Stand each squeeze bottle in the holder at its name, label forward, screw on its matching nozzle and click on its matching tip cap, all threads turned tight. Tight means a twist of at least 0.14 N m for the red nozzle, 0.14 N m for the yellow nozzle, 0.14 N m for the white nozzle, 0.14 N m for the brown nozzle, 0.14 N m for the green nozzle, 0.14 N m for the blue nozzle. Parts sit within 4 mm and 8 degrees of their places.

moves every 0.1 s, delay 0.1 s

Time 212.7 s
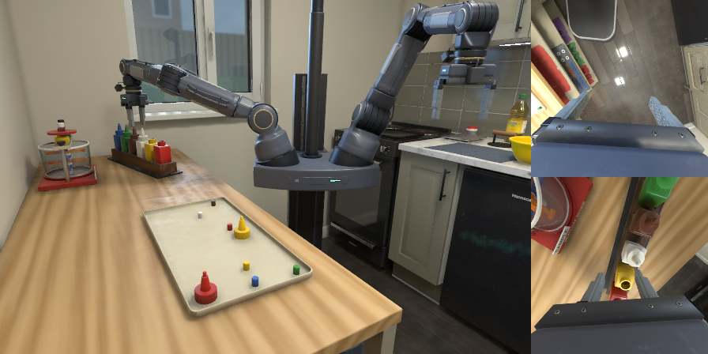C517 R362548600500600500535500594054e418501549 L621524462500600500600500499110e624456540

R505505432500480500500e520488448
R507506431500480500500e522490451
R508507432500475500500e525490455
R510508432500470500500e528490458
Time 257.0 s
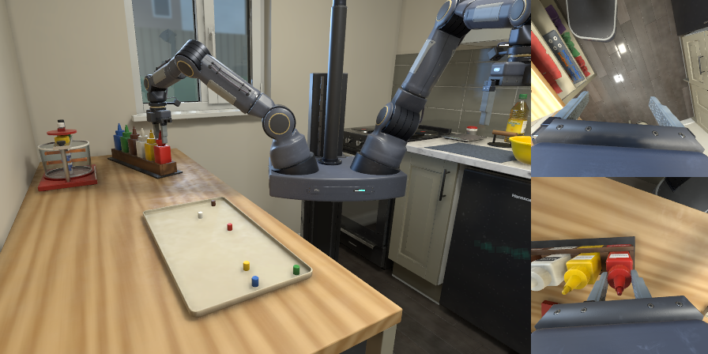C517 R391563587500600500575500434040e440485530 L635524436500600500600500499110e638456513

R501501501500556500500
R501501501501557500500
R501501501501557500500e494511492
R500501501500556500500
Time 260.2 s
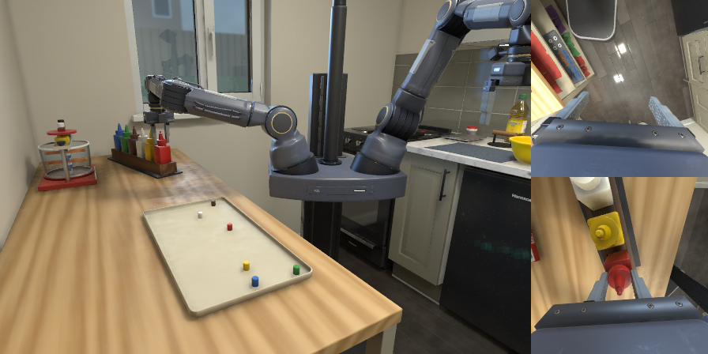C517 R391564587500600500582500558044e428513519 L635524436500600500600500499110e638456513

hold
R501499501500494501500
R501499501500474501500e500499500
R501499500500454500500
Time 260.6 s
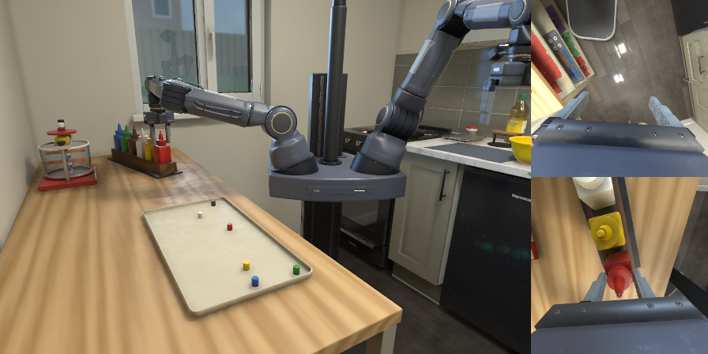C517 R391564587500600500578500563048e428513519 L635524436500600500600500499110e638456513

R501499500500442500500e501496500
R501499500500440500500
R501500501500441500500
R501499500500441500500e502492501
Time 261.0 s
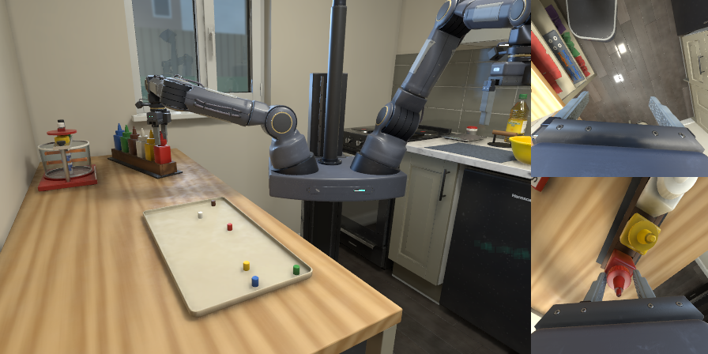C517 R391564587500600500510500599048e428511519 L635524436500600500600500499110e638456513

R501499501500440500500
R501499501500441500500e502494501
R501499501500441500500
R501499500500441500500e502492502
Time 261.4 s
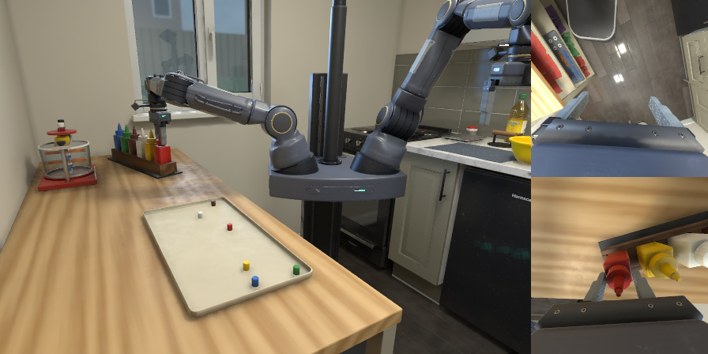C517 R391564587500600500433500574048e429508519 L635524436500600500600500499110e638456513

R501499500500441500500
R501500501500441500500e503492502
R501499501499441500500
R501499501500440500500e503492503
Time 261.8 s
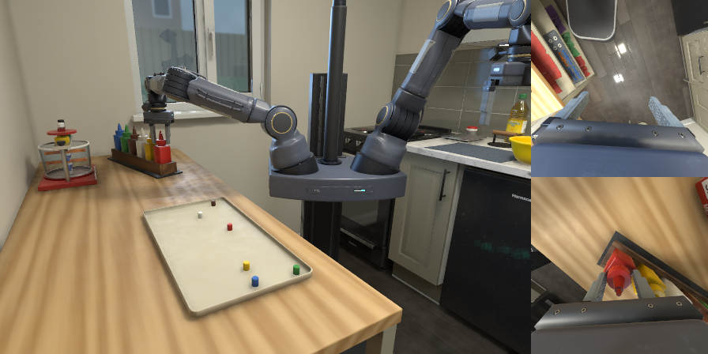C517 R391564587500600500400500500048e431504520 L635524436500600500600500499110e638456513

R501498500500441500500
R501500500500442500500e503492502
R501499501500441500500
R501499501500441500500e503491503
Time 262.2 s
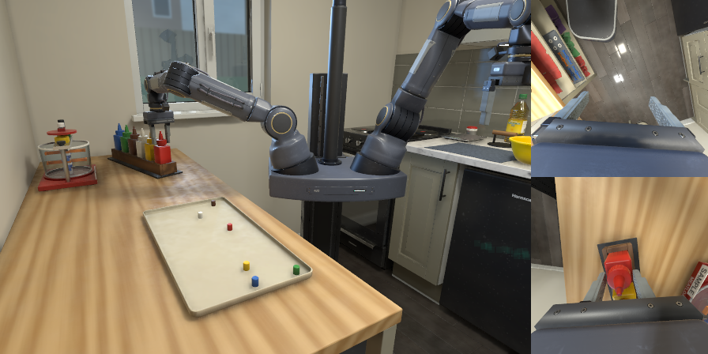C517 R391564587500600500433500426048e432500521 L635524436500600500600500499110e638456513

R502499501500441500500
R501500501500442500500
R501499500500441500500e505490504
R501499500500441500500
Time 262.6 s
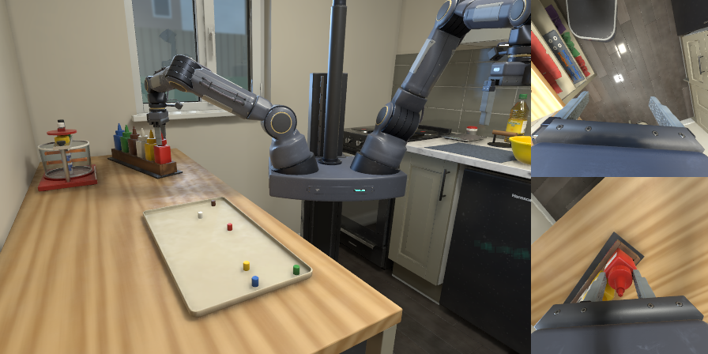C517 R391564587500600500509500400048e434496523 L635524436500600500600500499110e638456513

R501499500500441500500e504492504
R501499501500441500500
R501499501500440500500
R501499501500441500500e505490506
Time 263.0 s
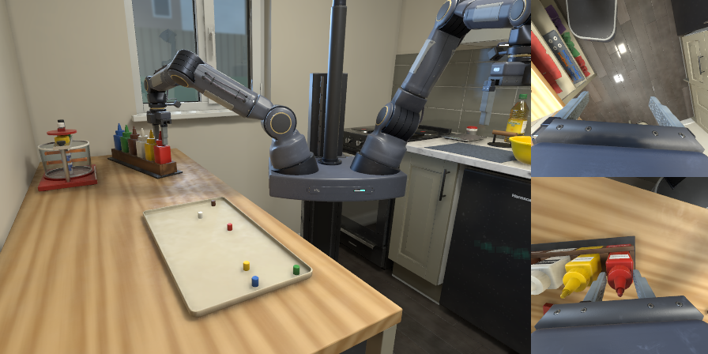C517 R391564587500600500573500432048e436492524 L635524436500600500600500499110e638456513

R501499501500442500500
R501499500500443500500
R501499500500450501500e505493505
R501499500500457500500
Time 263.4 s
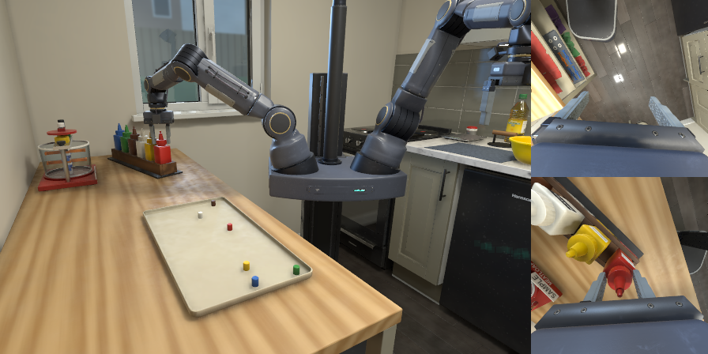C517 R391564587500600500598500517048e438488527 L635524436500600500600500499110e638456513

R501500501500465500500e506491509
R500499501500477500500
hold
hold
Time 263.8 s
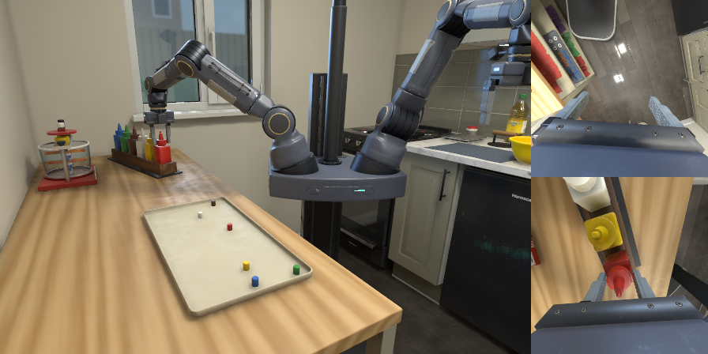C517 R391564587500600500583500556048e440485530 L635524436500600500600500499110e638456513

hold
R501499500500500500483
hold
hold
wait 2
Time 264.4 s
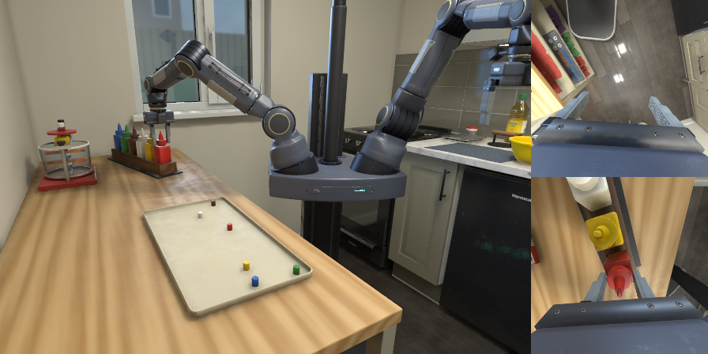C517 R391564587500600500583499556041e440484530 L635524436500600500600500499110e638456513

hold
R501499501500512501500
R501499501500533501500
R500500501500549500500
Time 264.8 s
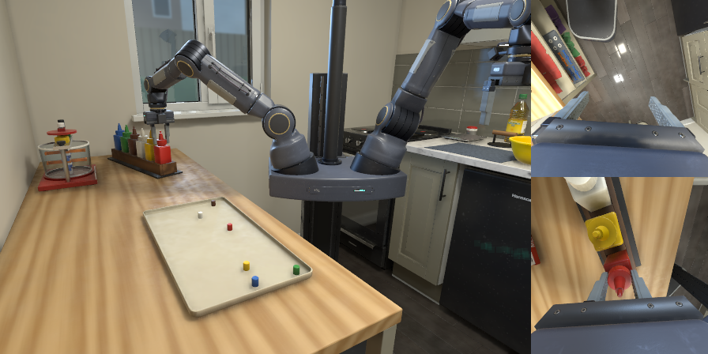C517 R391564587500600500586500551040e440485530 L635524436500600500600500499110e638456513

R500500500500555500500
R500500500500556500500
R501500501500556501500
R501500501500556501500e494510492
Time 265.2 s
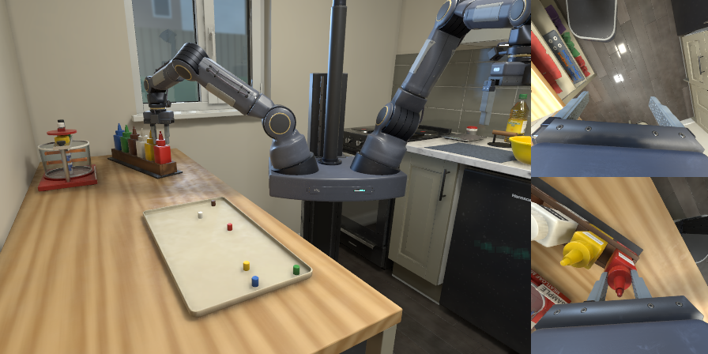C517 R391564587501600500598499480040e439487528 L635524436500600500600500499110e638456513

R501499501500557501500
R500500501501555500500
R500500501501556500500
R501500501500556500500e495511493
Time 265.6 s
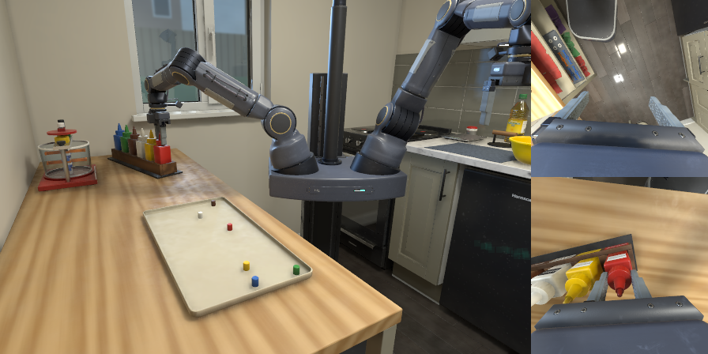C517 R391564587500600500555500416040e436491525 L635524436500600500600500499110e638456513

R501500501500556501500
R501500501500557500500
R500500501501555500500e495511494
R500500501501556500500
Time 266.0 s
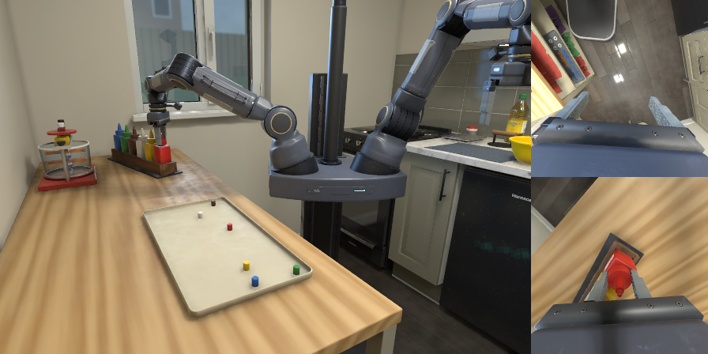C517 R391564587500600500479500402040e434495523 L635524436500600500600500499110e638456513

R501500501500556500500
R501500501500556500500e496510496
R501500501500557500500
R501500501501557500500e495512495
